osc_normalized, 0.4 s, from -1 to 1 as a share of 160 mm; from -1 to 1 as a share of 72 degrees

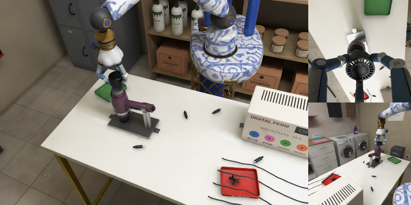R 399 -428 236, 0 1 -100, -40 92 1, 51, tips 0 -32 145, 30 17 146, -30 17 146. Base. Camera 1210 -165 935, -69 -11 -71, -7 99 -9

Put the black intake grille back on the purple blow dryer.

[0.053, -0.010, -0.073, 0.001, -0.001, 0.019, 0.48, 0.000, 0.000, 0.000, 0.000, 0.000, 0.000, 0.000, 0.000, 0.000, 0.000, 0.000, 0.000]
